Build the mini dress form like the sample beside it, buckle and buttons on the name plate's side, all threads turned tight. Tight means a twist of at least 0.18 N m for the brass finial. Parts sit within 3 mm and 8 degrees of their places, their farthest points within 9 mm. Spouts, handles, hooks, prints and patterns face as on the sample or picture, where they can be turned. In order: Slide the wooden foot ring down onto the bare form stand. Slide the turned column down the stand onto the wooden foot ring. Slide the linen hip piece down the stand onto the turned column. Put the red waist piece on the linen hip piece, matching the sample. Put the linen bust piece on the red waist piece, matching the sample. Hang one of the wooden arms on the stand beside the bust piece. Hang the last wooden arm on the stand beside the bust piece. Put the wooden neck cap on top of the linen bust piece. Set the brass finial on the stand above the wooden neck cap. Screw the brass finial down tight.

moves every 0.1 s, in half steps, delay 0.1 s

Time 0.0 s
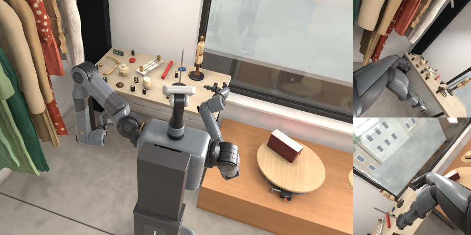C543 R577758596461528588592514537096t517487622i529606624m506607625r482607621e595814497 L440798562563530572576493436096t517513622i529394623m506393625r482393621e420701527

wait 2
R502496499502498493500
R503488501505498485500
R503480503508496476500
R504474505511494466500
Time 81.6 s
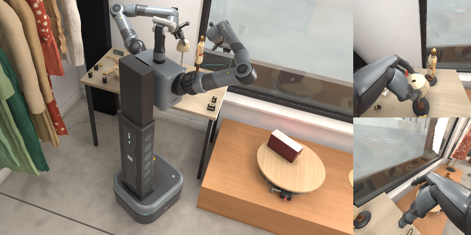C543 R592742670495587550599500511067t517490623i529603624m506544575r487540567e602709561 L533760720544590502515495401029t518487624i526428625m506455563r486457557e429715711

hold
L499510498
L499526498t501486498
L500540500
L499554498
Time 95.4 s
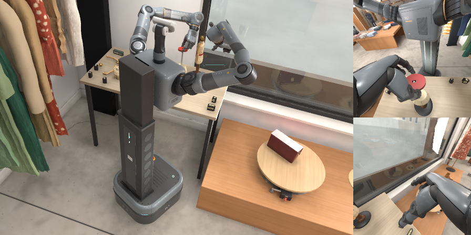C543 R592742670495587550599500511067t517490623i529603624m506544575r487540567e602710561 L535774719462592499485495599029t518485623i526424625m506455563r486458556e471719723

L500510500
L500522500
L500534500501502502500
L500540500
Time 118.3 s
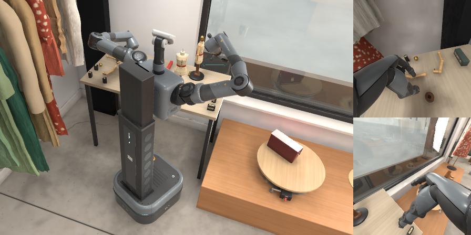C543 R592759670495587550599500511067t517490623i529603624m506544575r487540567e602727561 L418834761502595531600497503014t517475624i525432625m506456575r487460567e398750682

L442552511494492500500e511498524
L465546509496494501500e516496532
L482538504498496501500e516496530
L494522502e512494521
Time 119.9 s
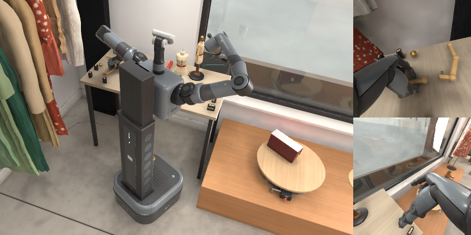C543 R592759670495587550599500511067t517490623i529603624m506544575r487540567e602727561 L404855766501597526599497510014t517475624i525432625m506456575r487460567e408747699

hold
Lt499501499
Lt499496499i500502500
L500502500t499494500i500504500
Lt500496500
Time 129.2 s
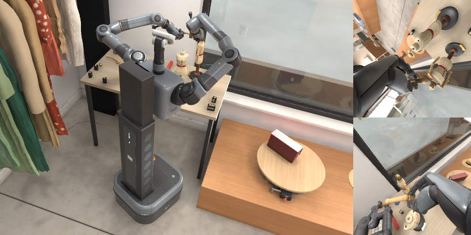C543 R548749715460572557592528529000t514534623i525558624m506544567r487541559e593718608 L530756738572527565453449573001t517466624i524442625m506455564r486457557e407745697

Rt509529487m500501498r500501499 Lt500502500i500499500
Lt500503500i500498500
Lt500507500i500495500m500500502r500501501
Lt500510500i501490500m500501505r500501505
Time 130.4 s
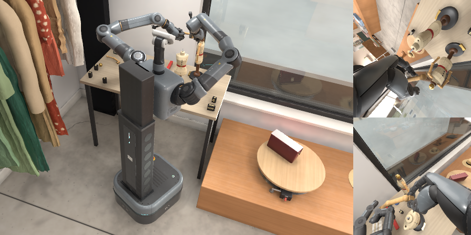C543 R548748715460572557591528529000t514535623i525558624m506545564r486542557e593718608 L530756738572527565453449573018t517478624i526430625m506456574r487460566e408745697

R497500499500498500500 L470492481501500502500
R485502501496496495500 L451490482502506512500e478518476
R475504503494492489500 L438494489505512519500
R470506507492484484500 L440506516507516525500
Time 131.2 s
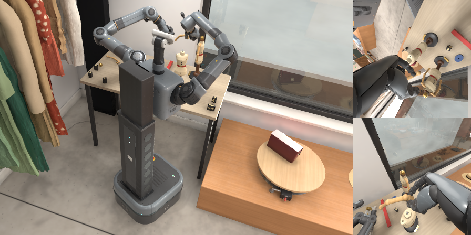C543 R540751716465583544590516541001t515534623i525558624m506545564r486543557e588716614 L513758741572541556478437574018t517478624i526430625m506456574r487460566e405747694

R476522505488476473500 L476526562508516533500
R476520505488476474500 L473528559508516533500
R478522504486478475500 L470528558510516533500
R478522504486478473500 L470530556510518533500
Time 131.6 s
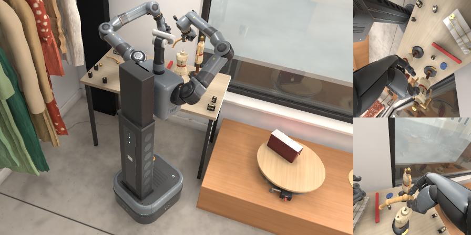C543 R536757717476592530583503556001t515534623i525558624m506545564r486543557e583715619 L507764754567555550505430572018t517478624i526430625m506456574r487460566e412743702

R476522505488476473500t511529487 L467530555508516533500
R476522505488476474500 L465530554508516533500
R478524504486478475500 L464530552510516533500
R478524504486476475500 L463530550510516533500
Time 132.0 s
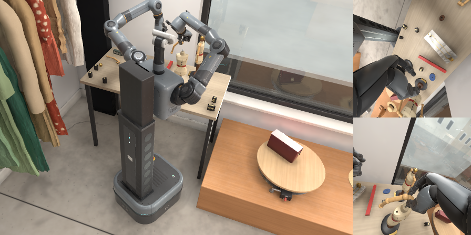C543 R531762717491598517571494570001t518534623i525559624m506545564r486543557e577715624 L499771766558568545531431565018t517478624i526430625m506456574r487460566e419741708

R476524505486476475500 L460530547510518533500
R478524504486478473500 L459532545508518533500
R479526501488478473500 L457534544508516533500
R484528502488476474500t506530486 L455534540510516533500
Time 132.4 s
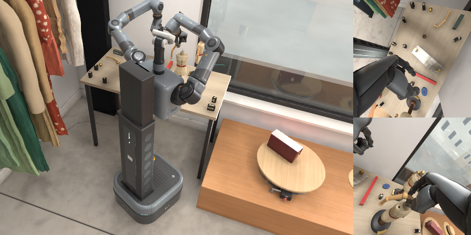C543 R527767718508599506556490582002t520534623i525559624m506545564r486543557e571715629 L490778776546579542556438555018t517478624i526430625m506456574r487460566e424741712

R490530502487478477500 L455532538510516533500
R496528500492484484500 L451532535510516533500e508496504
R497524499497490491500 L451532533510518533500
R499514498499496496500 L449530530509518531500
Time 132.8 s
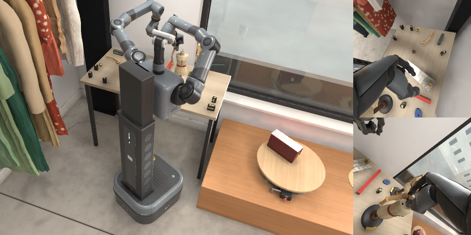C543 R525774718525597501541489591001t519534623i525559624m506545564r486543557e566716632 L478786785531586542576452543018t517478624i526430625m506456574r487460566e426741713

L447534524507516531500
Rt506530487 L444534521508516533500
L444532521510518533500
R500498500 L443532519510518533500
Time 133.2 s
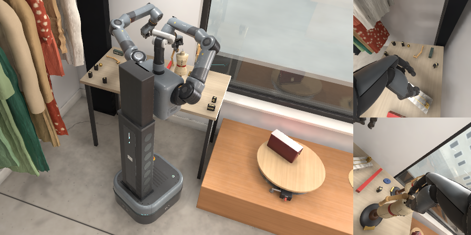C543 R525776718526596500539489592001t519534623i525559624m506545564r486543557e566717633 L466793790515589544591470530018t517478624i526430625m506456574r487460566e425742713

L443534519507516531500
L448532520507516530500
L453528517508514527500
R500500500 L465522515507508519500
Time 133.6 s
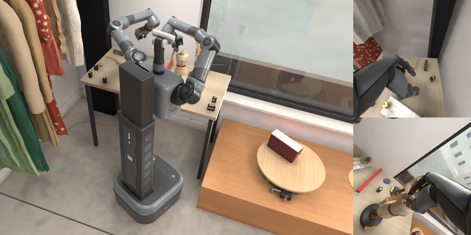C543 R525775718526597500539489592001t518534623i525559624m506545564r486543557e566717633 L453800795500588547598491516018t517478624i526430625m506456574r487460566e422743712

L478516510503504509500
L491508505
hold
Rt505530487 L500498500500500500500
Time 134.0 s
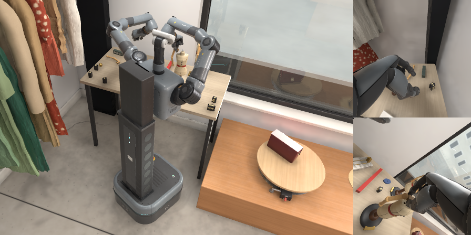C543 R525775718526597501539489592001t518534623i525559624m506545564r486543557e566717633 L447804797494586550599500511018t517478624i526430625m506456574r487460566e422744711

hold
hold
R501500497498492501500e508496493
R502500495497482503500
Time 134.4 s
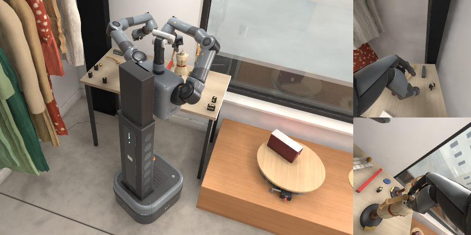C543 R525775718526597501539489592001t516534623i525559624m506545564r486543557e566717633 L447804797494586550599500511018t517478624i526430625m506456574r487460566e422744711

R504500494496478506500
R506504493496478506500
R505508496
R501512497498496501500
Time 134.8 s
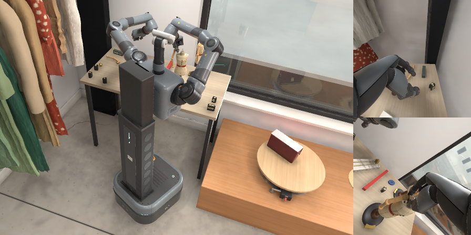C543 R526776717523597502525492597001t516534623i525559624m506545564r486543557e572717630 L447804797494586550599500511018t517478624i526430625m506456574r487460566e422744711

R498510501
R498504501t509529487i498472485
hold
hold
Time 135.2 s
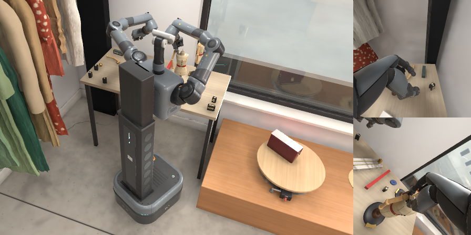C543 R526778717523597501523493597001t516534623i525559624m506545564r486543557e573718630 L447804797494586550599500511018t517478624i526430625m506456574r487460566e422744711

R499498498505506502500
R500498500508510504500
R500500500508512504500
R499502498505510502500
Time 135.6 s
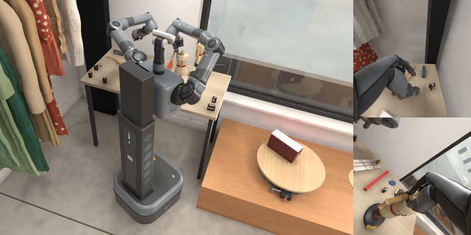C543 R526777717521598503527491596001t516534623i525559624m506545564r486543557e572718630 L447804797494586550599500511018t517478624i526430625m506456574r487460566e422744711

R499502498503506501500
hold
hold
hold
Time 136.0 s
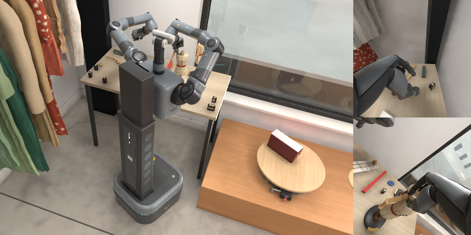C543 R525778717520598505532489594001t516534623i525559624m506545564r486543557e572717630 L447804797494586550599500511018t517478624i526430625m506456574r487460566e422744711

R500500500500498500500
R500504500500494500500
R502508499
R502510499
R500512500
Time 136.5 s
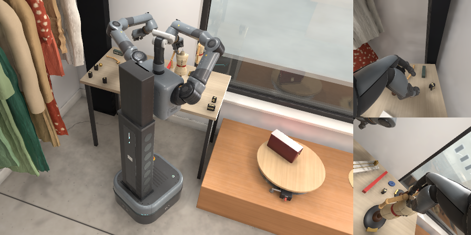C543 R526779717520598505530489595001t516534623i525559624m506545564r486543557e572718630 L447804797494586550599500511018t517478624i526430625m506456574r487460566e422744711

R498512501
R500512500
hold
R504510500497500499500
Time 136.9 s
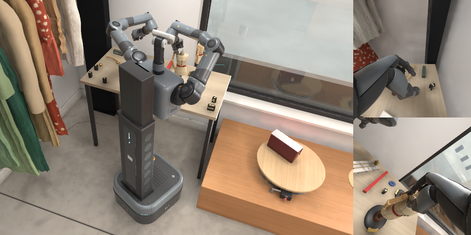C543 R525780717520598506530488595001t516534623i525559624m506545564r486543557e572718631 L447804797494586550599500511018t517478624i526430625m506456574r487460566e422744711

hold
R502508499
Rt505515495i499485494
R502504499t501500500i500499500
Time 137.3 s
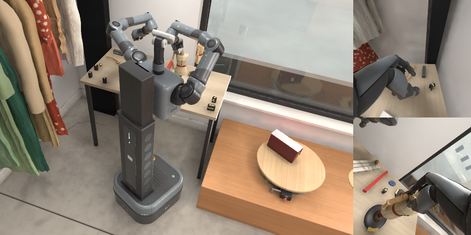C543 R525780717521598505529489595001t516534623i525559624m506545564r486543557e572718631 L447804797494586550599500511018t517478624i526430625m506456574r487460566e422744711

Rt500499500i500501500
R503502501t500499500i500501500
R502500499t500499500i500501500
R502496499t500498500i500502500
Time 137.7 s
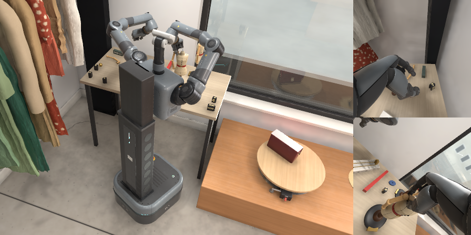C543 R525781717521598504529489595005t516532623i525561625m506545564r486543557e572718631 L447804797494586550599500511018t517478624i526430625m506456574r487460566e422744711

R502490499t500497500i500502500
R500480500
R502476493t501498500m500499504r500498504
R505480485m500499507r500499505
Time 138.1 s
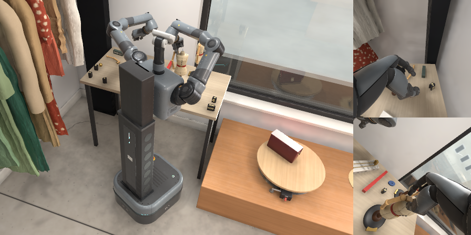C543 R526778717521598505529489595008t516529623i525563625m506545564r486543557e572718630 L447804797494586550599500511018t517478624i526430625m506456574r487460566e422744711

R508488480i500501500m500499507r500499505
R508496480m500500506r500499505
R505502485m500500504r500499505
hold
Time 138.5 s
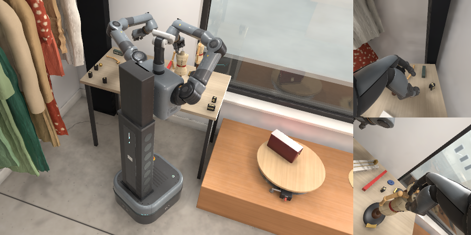C543 R527776713521598505529489595009t517528623i525564625m506544573r487541564e574716627 L447804797494586550599500511018t517478624i526430625m506456574r487460566e422744711

hold
Rm500500501
hold
R502504499
R502510499
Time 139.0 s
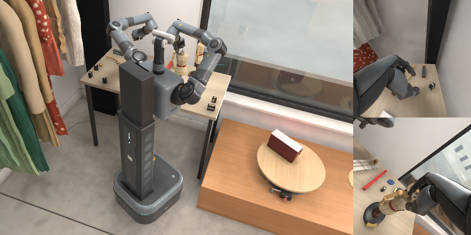C543 R527776713521598505529489595009t517528623i525564625m506544575r487541566e575716627 L447804797494586550599500511018t517478624i526430625m506456574r487460566e422744711

R502516499
R502520499
R502524499
R503526497
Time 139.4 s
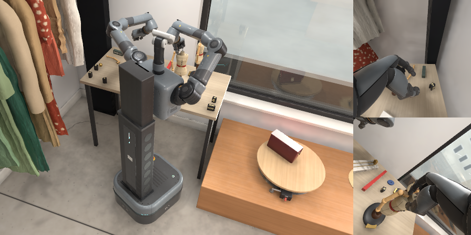C543 R527777713521598506530488595009t517528623i525565625m506544575r487541566e575716627 L447804797494586550599500511018t517478624i526430625m506456574r487460566e422744711

R503530497i500498500
R504532499
R502534499
hold
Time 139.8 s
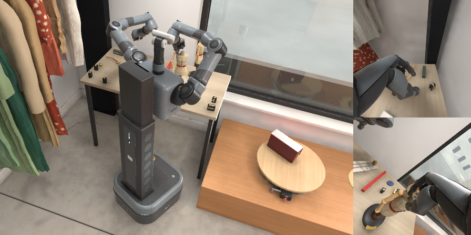C543 R527777713521598508530486594009t517528623i525565625m506544575r487541566e575716627 L447804797494586550599500511018t517478624i526430625m506456574r487460566e422744711

R504534499
Ri500497501
hold
hold
hold
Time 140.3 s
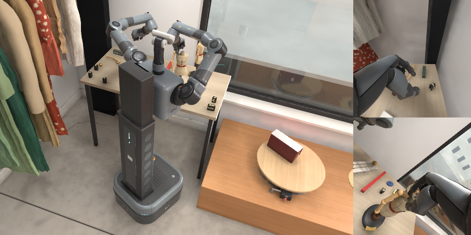C543 R527777713521597509530485594009t517528623i525564625m506544575r487541566e575716627 L447804797494586550599500511018t517478624i526430625m506456574r487460566e422744711

R503530497
R503522497
R502518499
R502514499i500497499
R502512499i500497499
